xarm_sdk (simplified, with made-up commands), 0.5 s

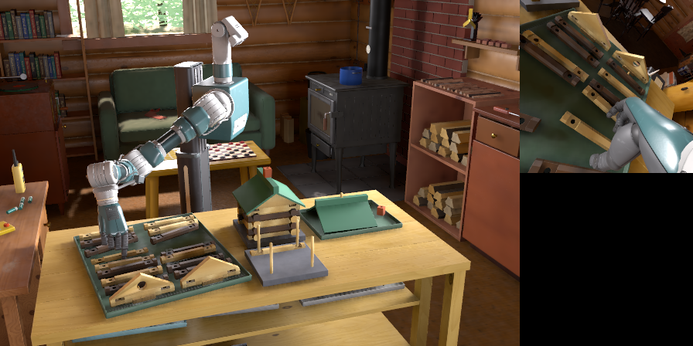R 8 -741 46, -20 21 -96, 69 -67 -29, 50, tips 15 3 125, 15 91 126, 6 43 74, -10 40 66, -22 40 59. Base. Camera 910 -2020 810, -32 89 -34, 94 33 -2
arm.set_servo_cartesian([8.3, -741.4, 45.7, -163.2, -0.4, 45.7])
arm.set_gripper_position(440)
arm.move_thumb(15.0, 2.7, 124.6)
arm.move_index(14.7, 91.4, 125.5)
arm.move_middle(6.2, 43.4, 73.8)
arm.move_ring(-9.9, 40.3, 65.9)
arm.move_little(-21.6, 39.5, 59.2)
base.move(0.0, 0.0, 0.0)

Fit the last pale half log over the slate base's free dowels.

arm.set_servo_cartesian([8.6, -736.0, 52.6, -168.6, -0.4, 45.8])
arm.set_gripper_position(329)
arm.move_thumb(15.5, 12.5, 112.0)
arm.move_index(15.2, 79.7, 109.2)
arm.move_middle(6.3, 43.4, 73.4)
arm.move_ring(-10.0, 40.3, 66.0)
arm.move_little(-21.4, 38.9, 58.5)
base.move(0.0, -0.1, 0.0)
